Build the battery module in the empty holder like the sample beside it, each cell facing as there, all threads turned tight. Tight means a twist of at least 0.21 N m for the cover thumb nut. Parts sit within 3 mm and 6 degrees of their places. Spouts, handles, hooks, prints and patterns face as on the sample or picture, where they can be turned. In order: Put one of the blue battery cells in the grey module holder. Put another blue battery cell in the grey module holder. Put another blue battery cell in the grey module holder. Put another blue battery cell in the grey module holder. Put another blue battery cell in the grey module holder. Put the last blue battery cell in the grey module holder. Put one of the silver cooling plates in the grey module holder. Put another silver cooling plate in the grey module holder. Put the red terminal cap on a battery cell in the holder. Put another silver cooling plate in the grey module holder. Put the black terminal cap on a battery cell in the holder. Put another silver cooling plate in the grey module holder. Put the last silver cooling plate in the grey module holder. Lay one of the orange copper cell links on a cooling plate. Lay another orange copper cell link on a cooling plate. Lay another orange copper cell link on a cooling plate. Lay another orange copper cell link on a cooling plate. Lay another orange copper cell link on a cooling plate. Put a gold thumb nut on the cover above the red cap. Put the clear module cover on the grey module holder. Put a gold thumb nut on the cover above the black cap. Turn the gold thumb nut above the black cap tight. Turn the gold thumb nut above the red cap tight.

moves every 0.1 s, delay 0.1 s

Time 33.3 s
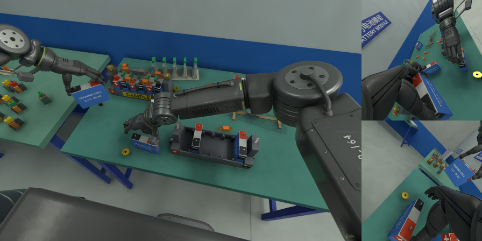C555 R467630322500600500405501530080t513478596i518601597m503602598r489602595l476599577e557558301 L421600351500600500410500457081t514514602i518404600m503405604r490412602l477414587e379551272 E512555

R500519498t500502502i500495503m500498502r500497502l500498502e499526496
R500511498t500505503i500493504m500495503r500495503l500496504e501519496
R501505498500500500500m500495503r500495503e500515497 Li500528506m500519502
R501501498i500499500m500495503r500495503l500495504
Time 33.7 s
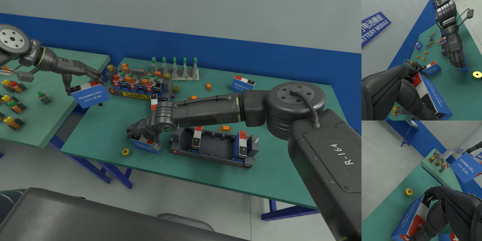C555 R467639321500600500405500530080t513479598i518598599m503600599r490600597l476597579e558568300 L421600351500600500410500457081t514514602i518404600m503405604r490412602l477414587e379551272 E512555

Rm500496503r500496503
Rt500496498m500496503r500496503l500493505
Rt500502501i500496502m500499500r500497502l500497502
Rt500516505i499490504m500495500
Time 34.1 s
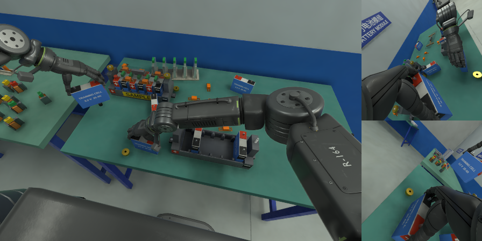C555 R467639321500600500405500530080t513482599i518598599m503596603r490594600l476591584e558570299 L421600351500600500410500457081t514514602i519404601m503405604r490412602l477414587e379551272 E512555

Rt501529507i499484506m500491501
Rt501530505i499483505m500490501
Rt501529504i500480505m500488502r500498501l500501500
Rt501529504i500479506m500487503r500497501 Lt497478503i499529506m500520502
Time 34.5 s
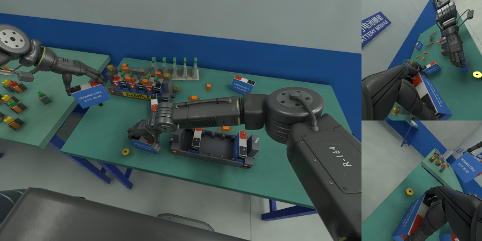C555 R467639321500600500405500530080t512487601i518596600m503595602r490592601l477588586e559570299 L421600351500600500410500457081t514514602i519404601m503405604r490412602l477414587e379551272 E512555

hold
hold
hold
hold
hold
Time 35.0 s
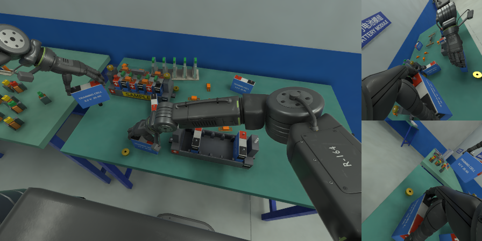C555 R467639321500600500405500530080t513488602i518596600m503595603r490590602l476588585e558570299 L421600351500600500410500457081t513514602i519405601m503405604r490412602l477414587e379551272 E512555

R501495498
R502487498e503500500
R503472499t501527503i499477506m500484502l500499501e510501499
R506456501500502501500e514494500
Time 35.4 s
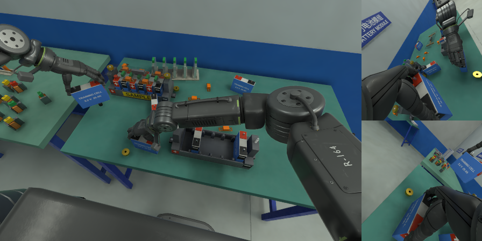C555 R468638321500600500405500530080t513488602i518597600m503596603r490590602l476588585e559569299 L421600351500600500410500457081t513514602i519405601m503406604r490412602l477414587e379551272 E512555

R513444505500506500500
R520440508500510500500t498527503m500485502
R526441511500512500500
R529443513500514500500
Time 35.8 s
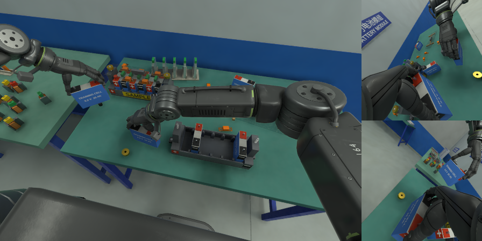C555 R471621323500600500406500535080t514488602i518597600m503596603r490590602l476587586e565564299 L421600351500600500410500457081t513514602i519405601m503406604r490412602l477414587e379551272 E512555

R531449514500514500500
R532457515500515500500 L502497498
R534471516500516500500e524481494 L507497496500499500500
R537484517500518500500t497526502i500477506e524488493 L515498494500497500500
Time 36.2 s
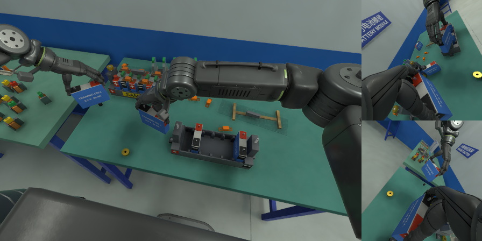C555 R481604328500600500414500550080t514488602i518597600m503596603r490590602l476587586e574555298 L421600351500600500410500457081t513514602i519405601m503406604r490412602l477414587e379551272 E512555

R541493519500519500500e525493491 L530498491500494500500
R545497521501521500500e526497490 L543498487500491500500
R547498522500522500500e524499490 L555497484501488500500
R548498523500522500500i500475507m500483503e524499489 L561497482501486500500
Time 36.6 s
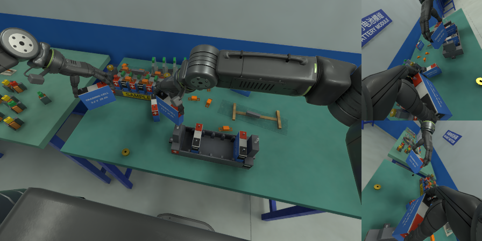C555 R494600335500600500427500569080t513489602i518598599m503597602r490590602l476587586e584552295 L430600349500600500413500451081t513514602i519405601m503406604r490412602l477414587e379551272 E512555

R547498522500522500500e520497490 L564497481501486499500
R547497522501522500500 L564497481500486499500
R547497523501522499500t498523502i499474507 L564497481500486499500
R547497523501522499500 L565497481500486499500
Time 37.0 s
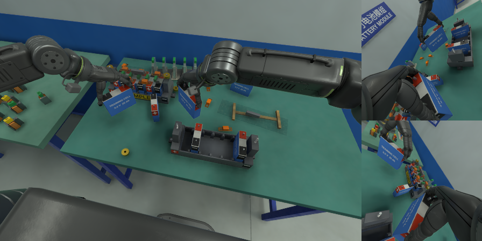C555 R510600344499600500448500586080t513489603i519598599m504597603r490590602l476587586e591551291 L450600343499600500422500437081t513514602i519405601m503406604r490412602l477414587e380550276 E512555

R547498523500522499500 L565498481500486499500
R546498522500522500500 L565498481500486499500e536484550
R547497522500522500500 L565498481500485499500
R546497522501522500500e509497494 L565498481501485499500m501520503
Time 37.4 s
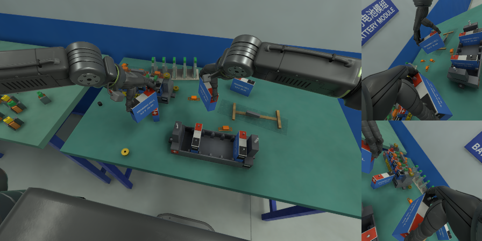C555 R526600353500600500473500596080t513489603i518598599m504597603r490590602l476587586e597551288 L473600337499600500434499425081t513514602i519405601m503406604r490412602l477414587e388546291 E512555

R547497522501522500500e506494496 L564499481501485499500
R546497522501522499500t499522502i499473507m500482502e503494498 L564500481500486499500
R544497520500521499500e501496499 L564504481500486499500e576494544
R539497518500519499500e501498501 L563508481500486499500e585485535
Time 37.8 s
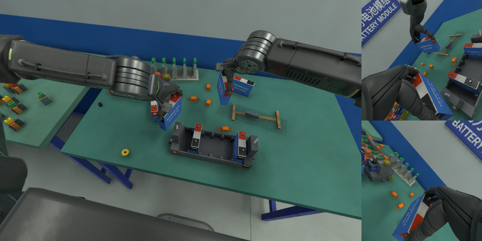C555 R542601361499600500500500600080t513489603i518598599m504597603r490590602l476587586e599551286 L495602331500600500448500414081t513514602i519405601m504406604r490412602l477414587e408542309 E512555

R530497514501514500500e499499501 L562513481500486500500e591477526
R520497509501510500500 L559517482500487500500e593473515
R510497503 L553524483500488499500e590478505
L547530485501489499500e580492500
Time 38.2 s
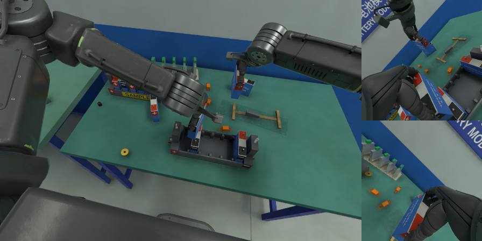C555 R554600367499600500519500598080t513489603i518598599m504597603r490590602l476587586e599549285 L516606325499600499463499407081t513514602i519405601m504406604r490412602l477414587e438535320 E512555

Rt498521503i499472507m500482503 L540535488501490499500e568511498
L535535489501492499500e555525498
L526529491500494499500e538526498
L517520494500496500500e525520498
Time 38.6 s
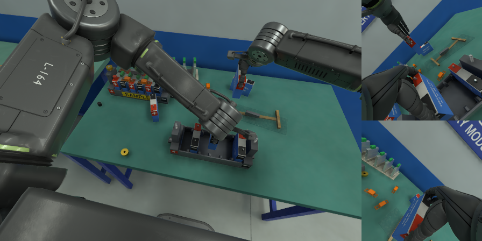C555 R555600367500600500520500598080t513487602i518596600m504595603r490590602l476587586e599549286 L532618322500600500475500403081t513514602i519405601m504406604r490412602l477414587e464536320 E512555

Ri499476506m500485502 L508510496e511510499
Le503504500
L499499498500500499500
hold
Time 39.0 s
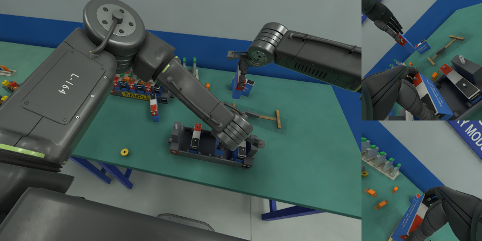C555 R555600367500600500520500598080t513486602i518595601m504594604r490590602l476587586e599549286 L537623320500600500479500402081t513514602i519405601m504406604r490412602l477414587e470541319 E512555

hold
hold
hold
L498498499
L497498499
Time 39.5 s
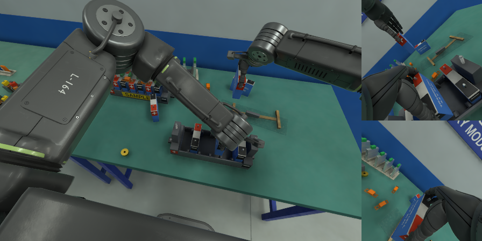C555 R555600367500600500520500598080t513486602i518595601m504594604r490590602l476587586e599549286 L537624320500600500479500402081t513514602i519405601m504406604r490412602l477414587e470541319 E512555

hold
hold
Lt498477503i498529506m499520502
hold
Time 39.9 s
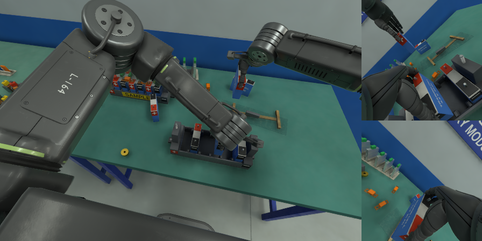C555 R555600367500600500520500598080t513486602i518595601m504594604r490590602l476587586e599549286 L536624320500600500479500402081t513514602i519405601m504406604r490412602l477414587e470541319 E512555

hold
L497498500499500501500
L495500501
L495505501499500501500
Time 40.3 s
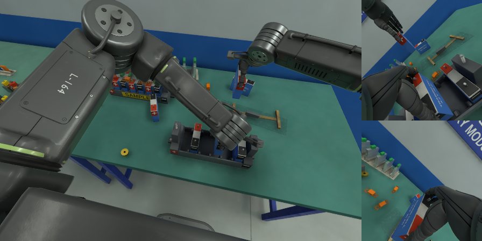C555 R555600367500600500520500598080t513486602i518595601m504594604r490590602l476587586e599549286 L536624320500600499479499402081t514514602i518405601m503406604r490412602l477414587e470541319 E512555

L497512500
L498520499
Rt499524504i499476506 L499524498e506516500
L499522498e505516500
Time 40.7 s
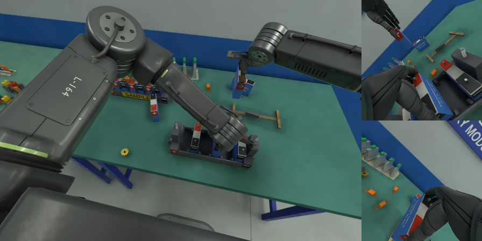C555 R555600367500600500520500598080t513486602i518595601m504594604r490590602l476587586e599549286 L535629321499600499479499402081t513514602i518405601m503406604r490412602l477414587e470544320 E512555

L499518499t499483504i500521506m500515502e503512500
L499510499t499494502i500507503m500505501e502508500
L498505499t500500499i500499500m500499500e501503500
Lt500500499i499499499m500498499r500498500l500498499
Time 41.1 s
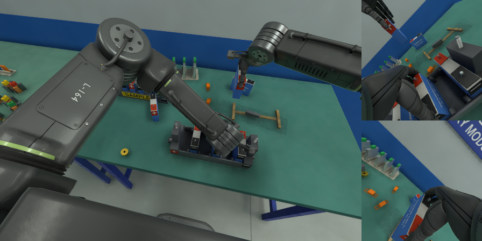C555 R555600367500600500520500598080t513486602i518595601m503594604r490590602l476587586e599549286 L535635321499600499479499402081t513517601i518404601m504406604r490412602l477414587e471549320 E512555

Lt500500499i499498498m500497498r500497500l500497498
Lt499501499i499499498m500497498r500497500l500497498
L499498499t499505497i500495496m500494495r500493497l501496497
L499492499t499507496i500493495m500493494r500490494l500492494
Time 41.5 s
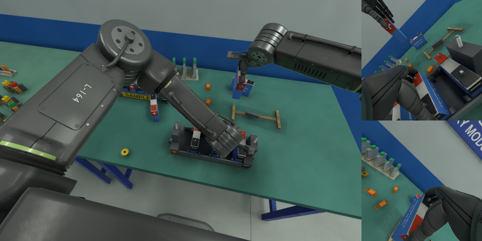C555 R555600368500600500520500598080t513486602i518595601m503594604r490590602l476587586e599549286 L535636321499600499479499402081t513518599i518402598m504402602r490409602l477413586e472549320 E512555

L498484499i500496498m500496496r500492495
L494472502t499502498i500500501r500493495
L488464507500498500500t500499500i500503502m500501500r500497498
L475466517500496500500i500502501e470473503
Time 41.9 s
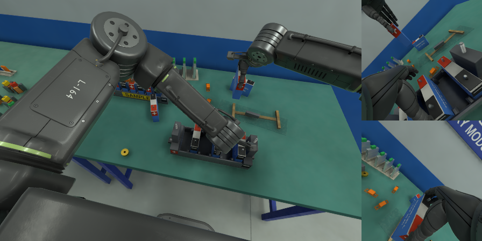C555 R555600368500600500520500598080t513486602i518595601m503594604r490590602l476587586e599549286 L534630321499600499479499402081t512524596i518397596m504397598r490399595l478407582e470546320 E512555

L462475526500494500500l499497498e462477503
L452484533500492500500e453483503
L447488537500491500500l499497497e448489502
L445490539501491500500l499496497e448491499
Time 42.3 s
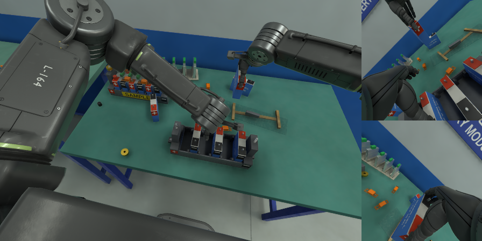C555 R555600368500600500520500598080t513486602i518595601m503594604r490590602l476587586e599549286 L522621331499600499486499401081t513522596i518399597m504398598r490398595l477405580e458537321 E512555

R499498498 L445491539501492500500e449492496
R498499493t500524504i499475506 L445493538501491500500e452492493
R497499485 L445494538500491500500e453498492
R494501472 L445496539501491500500e451509491
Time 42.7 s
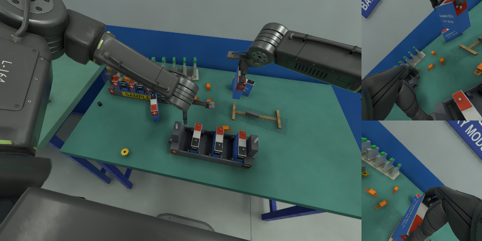C555 R555600367500600500521500598080t513486602i518595601m503594604r490590602l476587586e599549285 L503618345500600499497499400081t513522596i518399597m504398598r490398595l476402578e440534320 E512555

R492503460 L445499539501491500500e453514490
R489505448e517495485 L445501538501491500500l500499499e457520489
R488506442e515484485 L447502537501491500500e464520489
R488507438e511473487 L454510532501493501500e471525490
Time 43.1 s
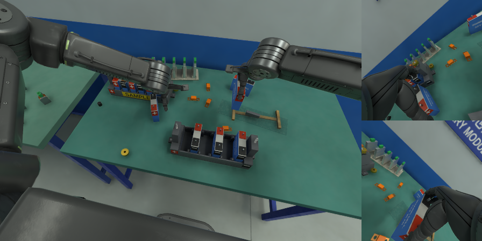C555 R552602353500600501520499598080t513486602i518595601m503594604r490590602l476587586e605549281 L484618359501600500508500400081t513522596i518399597m504398598r490398595l476402578e423537316 E512555

R487507437499501500500e506467489 L464519525501494501500e482526495
R488508437e501470492 L478524515
R489509440e498475495 L489521506
R491518448e496489500 L497513501
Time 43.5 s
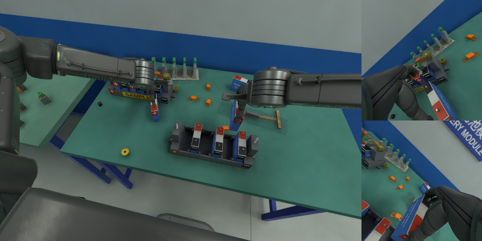C555 R547605332500600501521499598080t513486602i518595601m503594604r490590602l476587586e608540277 L472625368500600500514500401081t513522596i518399597m504398598r490398595l476402578e415546314 E512555

R493526459e497504504
R496536474e494518509
R498539487
R499534495t498524504
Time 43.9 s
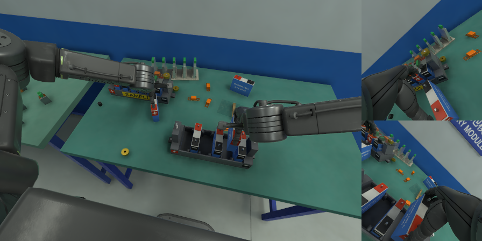C555 R545615320500600501521499598080t513486602i518595601m503594604r490590602l476587586e607539278 L472627368500600500514500401081t513522596i518399597m504398598r490398595l476402578e415548314 E512555

R500524498
R500512498
L500499498
R500499498500500499500
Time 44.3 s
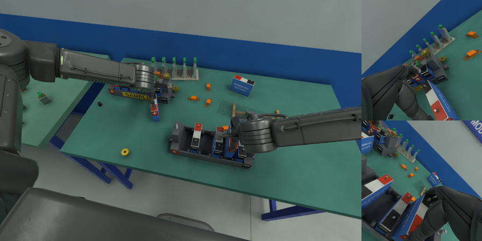C555 R545624319500600500521500598080t513485602i518595601m503594604r490590602l476587586e606546280 L472627368500600500514500401081t513522596i518399597m504398598r490398595l476402578e415548314 E512555

hold
hold
hold
hold
R499497499
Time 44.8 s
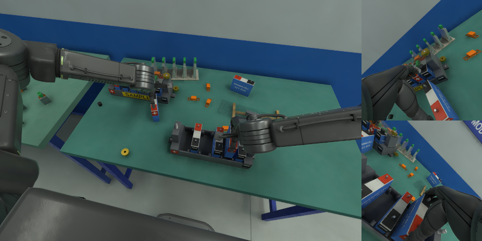C555 R545624319501600500521500598080t513485602i518595601m503594604r490590602l476587586e606546280 L472627368500600500514500401081t513522596i518399597m504398598r490398595l476402578e415548314 E512555

R498497500 L501498498
Rt497524504i499474506m501485502
L501499499
hold
hold
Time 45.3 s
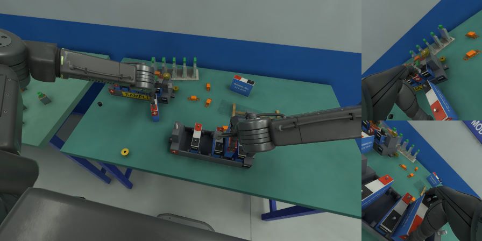C555 R545624319501600500521500598080t513485601i518595601m504594604r490590602l476587586e606546280 L472627368500600500514500401081t513522596i518399597m504398598r490398595l476402578e415548314 E512555

hold
R502498499500500501500 L500504498
R503500499501499502500 L500511498
R503506499501499502500 L499521498
R501513499 L499527498500499499500
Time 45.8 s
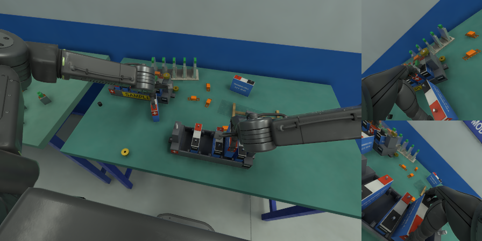C555 R545624319500600500521500598080t512485601i518595601m504594604r490590602l476587586e607546280 L472629368500600500514500401081t513522596i518399597m504398598r490398595l476402578e415549314 E512555

R500520499e497512504 L499526498
R500524498e496514505 L500520498t500498501i500503502m500503502r500503502l500503502
R500521498t499524504m500485502e496513505 L500511498500500500500t500495503i500505503m500505503r500505503l500505504
R500517498t499517504i499481505m500489502e496512503 L500505498i500505503m500505503r500505503l500505504
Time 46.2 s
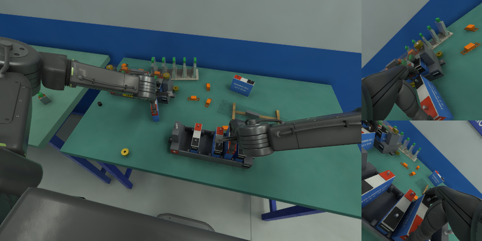C555 R545630319499600501520500598080t512485601i518595601m504594604r490590602l476587586e606550280 L472637368501600500515500401081t513522596i518399597m504399598r490399595l477403579e417554315 E512555

R500510498t500506502i500494503m500496501 L500501499i500504503m500505503r500505503l500506504
R500505499t500499500i500501500m500501500r500501500 Lt500499501i500504503m500504503r500504503l500507504
Rt500499499i500501499m500501499r500502499l500501499 Lt500503498i500499499m500504503r500504503
Rt500499499i500501499m500502498r500503499l500502499 Lm500505503r500505503l499505503
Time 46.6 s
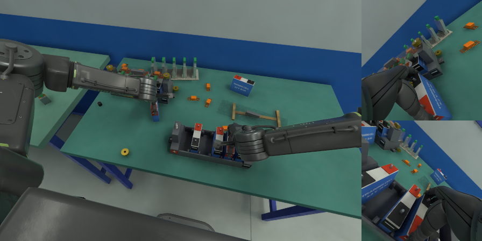C555 R545635319499600501520499598080t512483601i518597600m504595604r490590602l477588586e605553281 L472639368500600500515500401081t513518599i518403600m504405602r490405599l477414587e417555316 E512555

Rt500499499i500501499m500502498r500503498l500503498 Lt500495502i500507503m500502500r500505502l499496498
R500499499t500496497i500505496m500506496r500507496l500506496 Lt500482506i500514505m500505500r500504501
R500493499t500493495i500506495m500506495r500509494l500511491 Lt501470507i499520506m500509500
R501484499t500495496i500503497l500509493 Lt501468505i499521505m500511501
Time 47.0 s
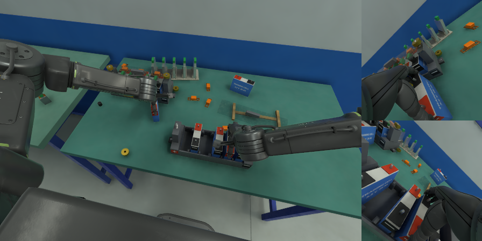C555 R545635319499600501520499598080t512481599i518599599m504598601r490594600l477590584e605554281 L472639368500600500515500401081t512516600i518405601m504406603r490411602l476415587e417555316 E512555

R505470500500497500500t500498498i499500500r500505497l500504496 Li499521506m500512502
R510461503500493500500t500501500m499500500l499502498e515470483 Lt501472504m500513502
R518464506500487500500t500504502i499500500m500498501e523471473
R526474509500482500500t500501501i500499501m500499501l500501499e530484463 Li499523506
